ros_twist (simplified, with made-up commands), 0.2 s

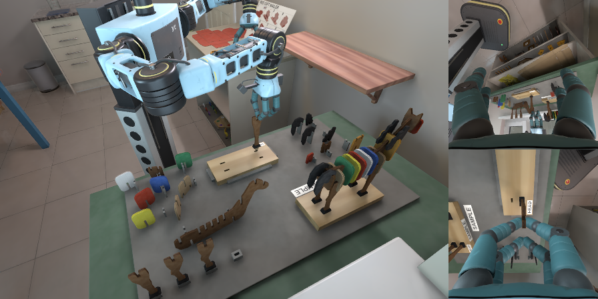R 495 -144 986, 0 0 -100, -65 76 0, 0, tips 19 -6 130, 19 8 131, -19 5 130, -19 -4 130. L 341 304 1035, 6 -42 -91, 99 14 0, 112, tips 19 66 131, 19 -66 131, -19 -66 131, -19 66 131. Base. Camera 583 -768 1419, -26 68 -68, 95 29 -7

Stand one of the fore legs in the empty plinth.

right_twist: {linear: {x: -0.009, y: 0.009, z: -0.018}, angular: {x: 0.00, y: 0.00, z: 0.00}}
right_gripper: {position: 0.000}
right_thumb: {thumb_x: 0.000, thumb_y: 0.000, thumb_z: 0.000}
right_index: {index_x: 0.000, index_y: 0.000, index_z: 0.000}
right_middle: {middle_x: 0.000, middle_y: 0.000, middle_z: 0.000}
right_ring: {ring_x: 0.000, ring_y: 0.000, ring_z: 0.000}
left_twist: {linear: {x: 0.000, y: 0.000, z: 0.000}, angular: {x: 0.00, y: 0.00, z: 0.00}}
left_gripper: {position: 0.112}
left_thumb: {thumb_x: 0.000, thumb_y: 0.000, thumb_z: 0.000}
left_index: {index_x: 0.000, index_y: 0.000, index_z: 0.000}
left_middle: {middle_x: 0.000, middle_y: 0.000, middle_z: 0.000}
left_ring: {ring_x: 0.000, ring_y: 0.000, ring_z: 0.000}
cmd_vel: {linear: {x: 0.000, y: 0.000}, angular: {z: 0.00}}
